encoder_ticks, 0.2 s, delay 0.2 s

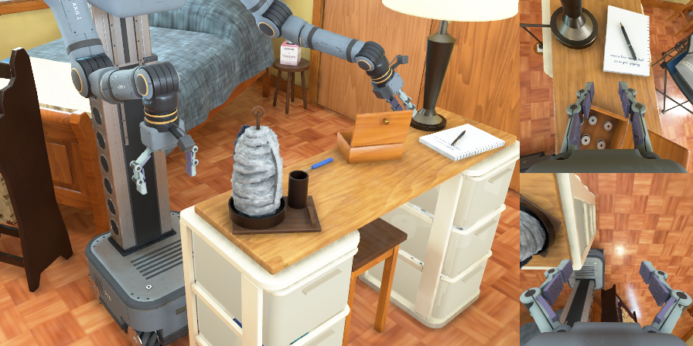R joints 23 0 86 0 -110 0, 532 -215 876, 0 0 -100, 0 -100 0, 106. L joints 15 35 65 0 -64 -96, 522 614 820, 23 57 -79, 97 -9 21, 42. Torso joints 763. Camera 1394 -670 1462, -67 55 -51, 63 78 1
2314,2046,3032,2046,800,2048,106,2223,2446,2784,2047,1320,959,42,763

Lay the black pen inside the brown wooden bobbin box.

2313,2047,3032,2047,799,2048,106,2376,2437,2533,2031,1561,675,42,763
